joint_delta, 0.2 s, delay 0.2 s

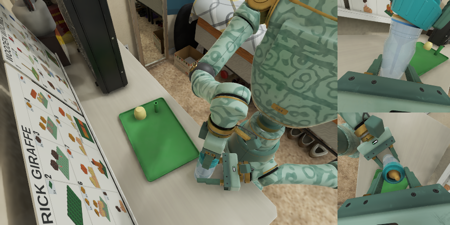R joints 56 9 -40 92 106 -155 -174, 508 -77 161, 20 7 -98, 93 31 21, 56. L joints 32 14 -56 83 -137 14 -19, 519 -83 50, 58 -79 -20, -80 -60 0, 56. Torso joints 476. Base. Camera 750 -9 692, -42 -40 -81, -68 73 -1

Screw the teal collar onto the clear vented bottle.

R512489496462521483507490 L501500498497502499500490 B500500500
